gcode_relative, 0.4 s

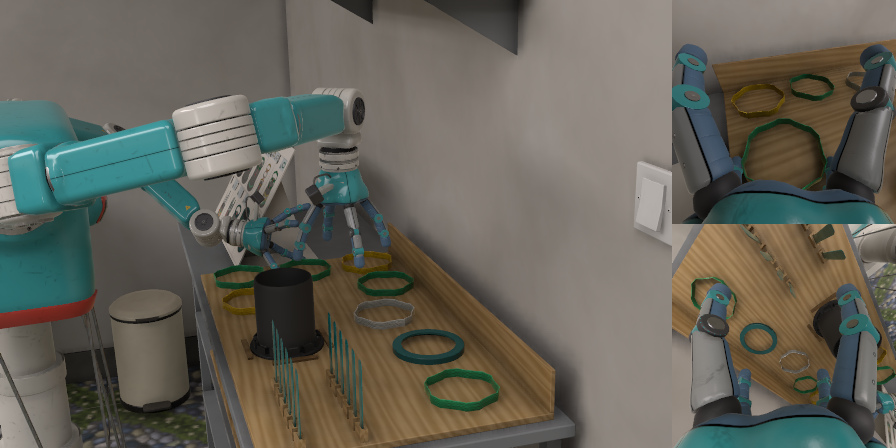R 494 -289 1057, 0 0 -100, 0 100 0, 126, tips 0 -73 123, 72 0 123, 0 72 123, -72 0 123. L 581 223 902, 86 -49 -14, -26 -67 69, 126, tips 0 88 114, 88 0 113, 0 -88 113, -88 0 113. Base. Camera 60 -1533 1492, 31 91 -29, 94 -34 -4

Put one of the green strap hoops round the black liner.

T1 G91 G1 X0.3 Y0.8 Z-0.3
T2 G91 G1 X-0.2 Y-0.7 Z-1.5
T2 M100 (thumb) 0.0 -1.9 0.2
T2 M100 (index) -4.7 0.0 2.9
T2 M100 (middle) 0.0 4.5 2.0
T2 M100 (ring) 4.6 0.0 2.1
